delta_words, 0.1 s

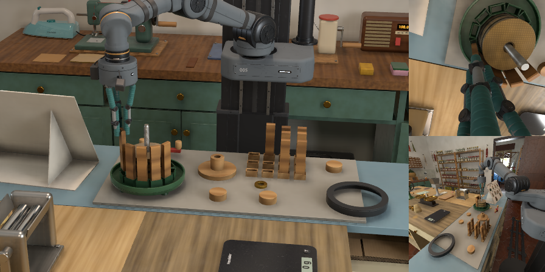R -220 715 1698, 1 100 0, 61 0 79, 14. Camera 894, 0 40 92, 100 -1 0

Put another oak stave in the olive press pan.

R right 1 down 6 tipaway 0 close 6
